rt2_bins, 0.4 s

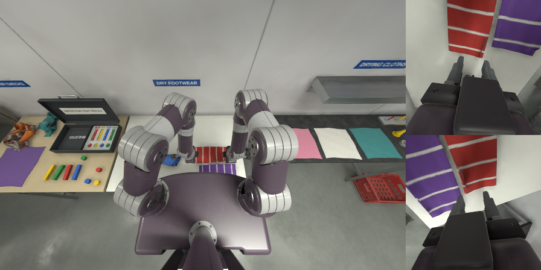R 322 -157 957, 27 3 -96, 96 -2 27, 45. L 320 60 955, 23 -11 -97, -97 0 -23, 45. Base. Head 0 60. Camera 10 -1 1775, 50 0 -87, 0 -100 0

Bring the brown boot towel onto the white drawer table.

0 129 127 127 128 128 128 133 129 128 128 128 128 128 134 107 133 128 128 128
